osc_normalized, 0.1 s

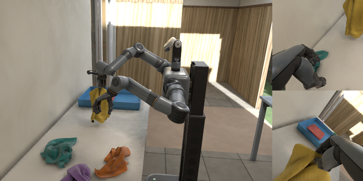R 588 -22 1077, 2 -2 -100, 17 -99 2, 0, tips 17 45 121, 25 59 125, 6 58 125, -13 51 121. L 475 355 1061, 0 0 -100, -97 26 0, 50, tips 17 -14 124, 27 -80 125, 6 -80 125, -16 -80 121. Base. Camera 187 1628 1605, 8 -95 -30, -100 -9 3

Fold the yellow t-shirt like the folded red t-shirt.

[0.025, -0.067, 0.042, -0.028, -0.013, 0.069, 1.00, 0.000, 0.000, 0.000, 0.000, 0.000, 0.000, 0.000, 0.000, 0.000, 0.000, 0.000, 0.000, 0.000, 0.000, 0.000, 0.000, 0.000, 0.000, -0.05, 0.000, 0.000, 0.000, 0.000, 0.000, 0.000, 0.000, 0.000, 0.000, 0.000, 0.000, 0.000, 0.000, 0.000, 0.000]
